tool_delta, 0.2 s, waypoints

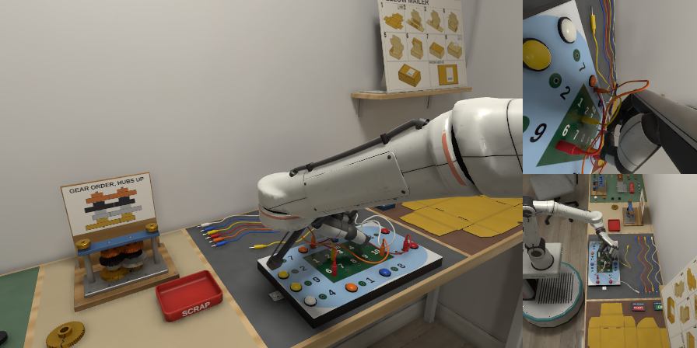R 213 354 625, 83 55 13, -15 -1 99, 0, tips 25 53 155, 27 77 157, 9 63 94, -14 59 84, -30 58 76. Base. Camera 419, -1 31 95, 100 3 0

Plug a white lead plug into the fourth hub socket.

R504501503498497503500t500503498i501497498m500500500r500500500l500500499 B500500500
